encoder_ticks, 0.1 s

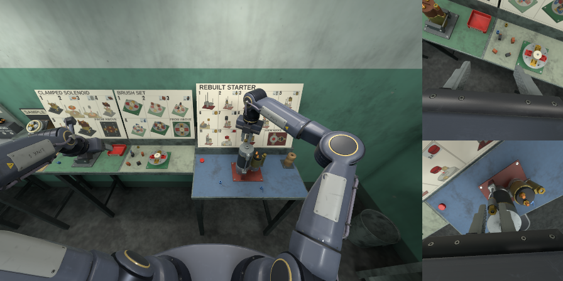R joints 18 57 59 64 116 -92 62, 590 -169 217, 0 -1 -100, -47 -88 0, 21. L joints 61 9 35 102 156 -29 -3, 482 472 259, 56 14 -82, 26 -97 0, 76. Torso joints 535. Base. Head 0 45. Camera 54 1 749, 71 0 -71, 0 -100 0
2249,2697,2719,2780,3370,996,2758,21,2740,2154,2446,3205,3825,1724,2013,76,535,0,0,2048,2049,2560

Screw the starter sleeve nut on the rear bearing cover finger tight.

2261,2709,2750,2782,3346,985,2435,21,2740,2154,2445,3205,3824,1724,2013,76,535,0,0,2048,2049,2560
